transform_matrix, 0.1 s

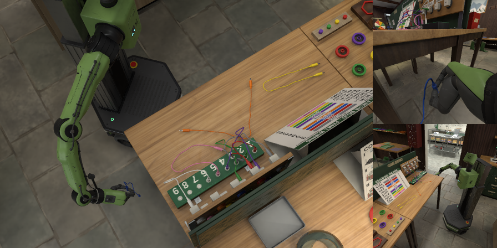R 253 -602 671, 18 56 -81, 98 -16 10, 1, tips 18 36 106, 18 58 109, 7 45 63, -10 43 57. Base. Camera 719 -896 2512, -16 33 -93, 96 29 -6
matrix: 0.071 0.982 0.176 0.253 0.810 -0.160 0.565 -0.602 0.583 0.102 -0.806 0.671; gripper: 0.001; thumb: 0.018 0.036 0.106; index: 0.018 0.058 0.109; middle: 0.007 0.045 0.063; ring: -0.010 0.043 0.057
base: 0.000 0.000 0.000

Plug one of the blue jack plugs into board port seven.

matrix: 0.072 0.982 0.175 0.253 0.810 -0.160 0.564 -0.602 0.582 0.101 -0.807 0.671; gripper: 0.000; thumb: 0.019 0.040 0.104; index: 0.019 0.054 0.106
